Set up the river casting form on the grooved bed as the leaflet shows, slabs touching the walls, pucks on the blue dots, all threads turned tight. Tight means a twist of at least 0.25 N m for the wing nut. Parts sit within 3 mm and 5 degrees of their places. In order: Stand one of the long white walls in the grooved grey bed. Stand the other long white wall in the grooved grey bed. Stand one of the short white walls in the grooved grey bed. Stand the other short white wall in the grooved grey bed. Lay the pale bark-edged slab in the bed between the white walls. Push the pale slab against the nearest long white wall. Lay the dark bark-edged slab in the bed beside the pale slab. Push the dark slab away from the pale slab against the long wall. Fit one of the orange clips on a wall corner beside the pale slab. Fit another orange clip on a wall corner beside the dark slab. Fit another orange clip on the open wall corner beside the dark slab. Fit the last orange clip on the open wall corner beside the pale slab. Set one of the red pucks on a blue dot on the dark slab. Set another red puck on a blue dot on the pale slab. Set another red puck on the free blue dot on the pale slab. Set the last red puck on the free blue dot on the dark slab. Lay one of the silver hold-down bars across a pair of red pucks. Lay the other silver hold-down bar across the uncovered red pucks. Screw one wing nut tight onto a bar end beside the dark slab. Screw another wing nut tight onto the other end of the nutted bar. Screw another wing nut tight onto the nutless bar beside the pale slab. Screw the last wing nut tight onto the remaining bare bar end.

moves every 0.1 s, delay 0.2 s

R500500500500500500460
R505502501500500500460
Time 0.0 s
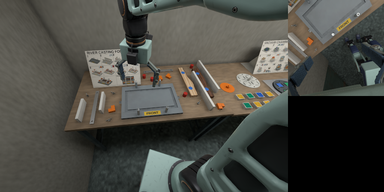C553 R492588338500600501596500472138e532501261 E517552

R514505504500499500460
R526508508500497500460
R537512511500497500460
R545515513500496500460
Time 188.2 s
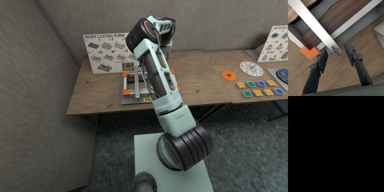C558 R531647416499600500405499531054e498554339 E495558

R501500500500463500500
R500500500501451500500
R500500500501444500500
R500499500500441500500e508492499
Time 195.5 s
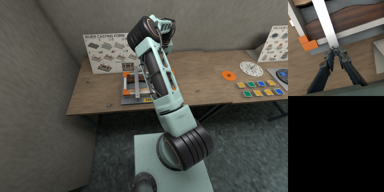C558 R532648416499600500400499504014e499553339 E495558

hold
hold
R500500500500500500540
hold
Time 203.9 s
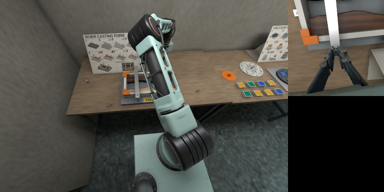C558 R531648416499600500400499497014e499552339 E495558

R500500500500522500500
R500500500500509500500
hold
hold
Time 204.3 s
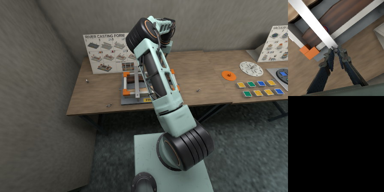C558 R531648416499600500404499529014e498553339 E495558

R500500500500502500532
hold
hold
hold
hold
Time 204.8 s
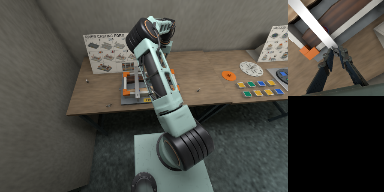C558 R531648416499600500405499531029e498553339 E495558

hold
R500495500
R500487500
R503475498500497500500e499490495
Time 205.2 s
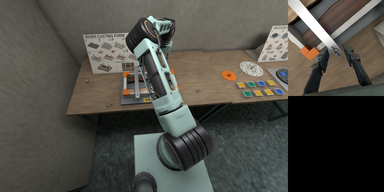C558 R531648416499600500405499531046e498553338 E495558

R508465495500493500500
R518467488500483500500
R532481480500471500500
R542498474500463500500
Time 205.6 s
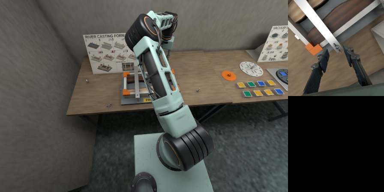C558 R533638415499600500404499526046e498549336 E495558

R545510473500460500500
R546516472499458500500
R545517472499459499500
R544517472500459499500
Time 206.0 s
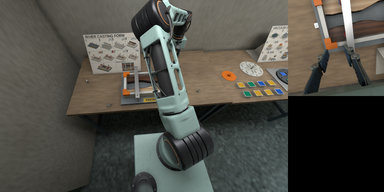C558 R550635405499600501403499476046e506538333 E495558

R545517472500458500500e530491499
R545516473500459500500e532494500
R544517473500459500500e534495499
R545517471500458500500
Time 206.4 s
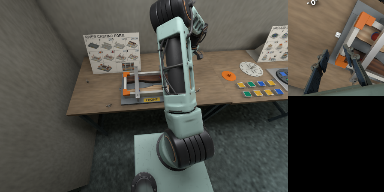C558 R572643392499600501441500419046e522533333 E495558

R545516472500459500500
R543516473500460499500
R538515476500464499500
R531512481500470500500
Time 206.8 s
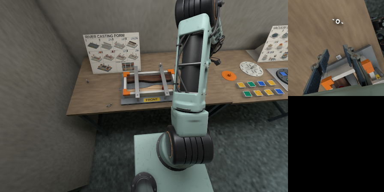C558 R590650381499600500492500400046e536531332 E495558

R523508486500479500500
R514505492500487500500
R505502497
hold
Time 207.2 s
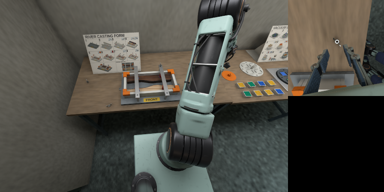C558 R604655372499600500538501407046e550532330 E495558

hold
R501509500500500499491
R502519501
R501527501
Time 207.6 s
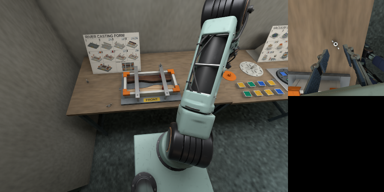C558 R605656372500600501540501408046e550533331 E495558

R501530502
R500526501
R500519500
R499509500
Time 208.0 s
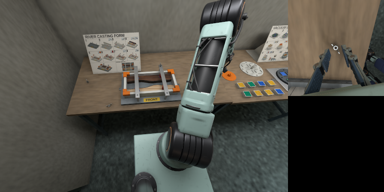C558 R606666373500600500540500408037e553538334 E495558

hold
hold
hold
R500500500500500500463
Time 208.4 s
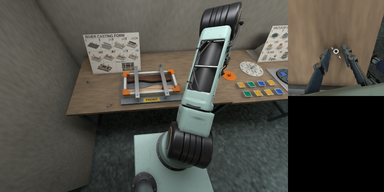C558 R606671373500600500540500408037e554541335 E495558

hold
hold
hold
hold
hold
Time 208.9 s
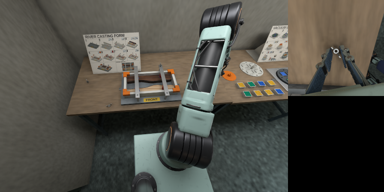C558 R605671373500600501540500408015e554541335 E495558

hold
hold
R500498499500499500500
R499492498500497500500
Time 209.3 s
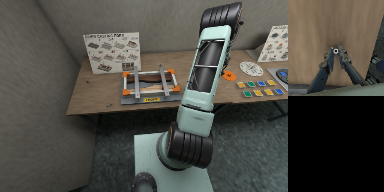C558 R605671373500600501540500408014e554541335 E495558

R496486495500492500500
R489485487500480500500
R483489479500468500500
R480491474500461500500
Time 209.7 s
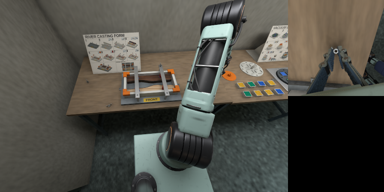C558 R604667371500600501549501413014e553535332 E495558

R479490472499457500500
R477490471499455500500e498475476
R478490472499457500500
R478490472499456501500
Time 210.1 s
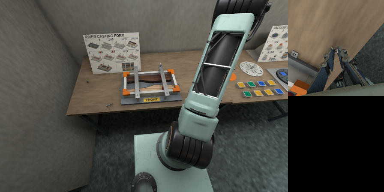C558 R595663359501600501590500456014e553523321 E495558

R478490473499456501500
R477491475499456500500
R477490479499456500500
R477490482499456500500
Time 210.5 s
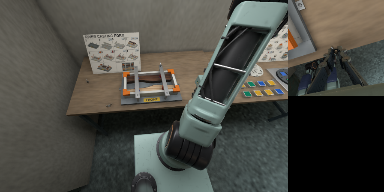C558 R587659349501600501599499513014e554516312 E495558

R477490485499457500500
R476491489499457501500
R476490492499455501500
R477490496500456500500
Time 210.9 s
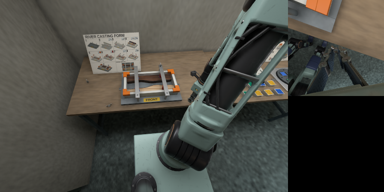C558 R576654340501600501564499577014e552508300 E495558

R475490500500456500500
R475490504499456500500
R475491507499457501500
R475491510500457501500
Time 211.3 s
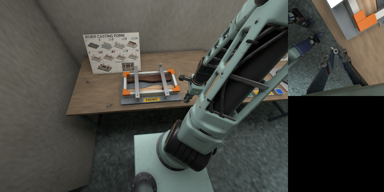C558 R565650339502600501502499600014e549505294 E495558

R474490513500456501500
R474490515500456500500
R475490514500457500500
R475490514500456501500
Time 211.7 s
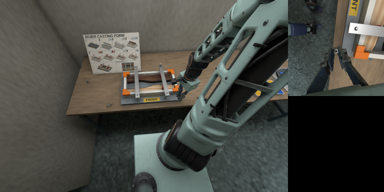C558 R555646342501600501447500585014e548504293 E495558

R474491514499456501500e497500502
R476492513500459500500e497501504
R478495512500464500500e503502504
R487505507500477501500e511506509
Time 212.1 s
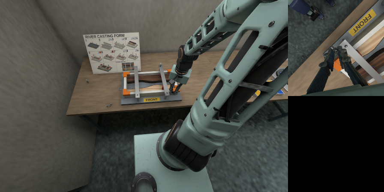C558 R544642348501600500406501534014e547504293 E495558

R495514503500490501500e515508513
R499512501e510506509
hold
hold
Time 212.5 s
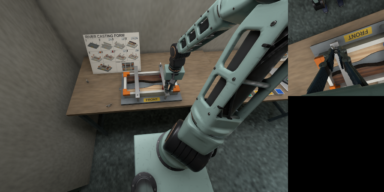C558 R538644352501600500400501498014e551507297 E495558

hold
hold
hold
R500502500500495500500e507502501
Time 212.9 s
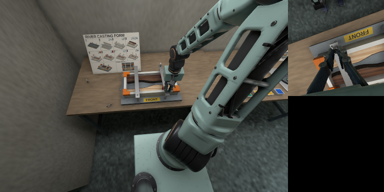C558 R538645352501600501400501498014e551507297 E495558

R500503500500490500500e513504502
R501503500500490500500
R501503501500493500500
R500504501500496501500e510505503
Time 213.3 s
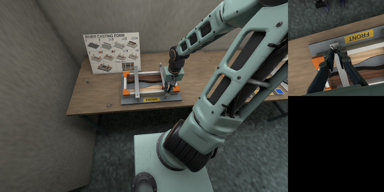C558 R538645352501600501401501489014e553508298 E495558

R500505500e510505503
R500503500500500500500e505503502
hold
hold
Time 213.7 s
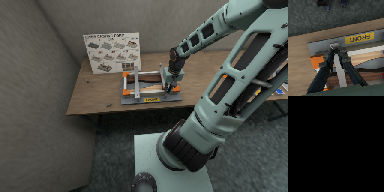C558 R538646352500600501401501484014e557509299 E495558

hold
R500502500500515500500
R500502500500531500500
R500502500500544500500
R500502500500553500500
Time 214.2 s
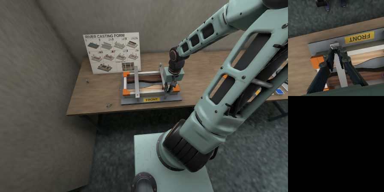C558 R538646352501600501400501492014e557509299 E495558

R500502500500558500500
R500502500500558500500
R500502499500558500500
R500502499500558500500
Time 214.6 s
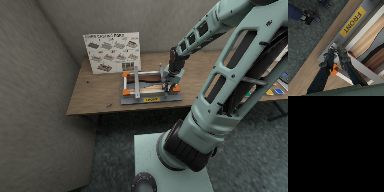C558 R538646352500600501428500569014e548507299 E495558

R500502499500560500500
R500502499500559500500
R500502499500559500500
R500502499500559500500
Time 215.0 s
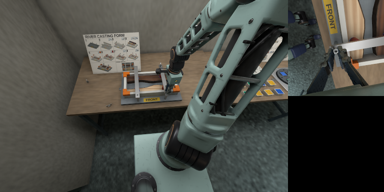C558 R538646352500600501505499600014e542506299 E495558

R500502499500558500500
R500502499500558500500
R499502499500559500500
R499502499500558500500
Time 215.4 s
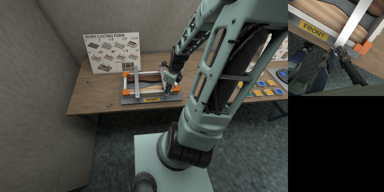C558 R538646352500600501579500561014e537506300 E495558

R499502500500558500500
R499502500500559500500
R499502500500560500500
R499502500500560500500
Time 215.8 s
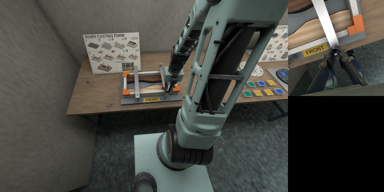C558 R538646352500600501598500480014e531506300 E495558

R499502500500558500500
R499502500500559500500
R499502500500559500500
R499502500500559500500
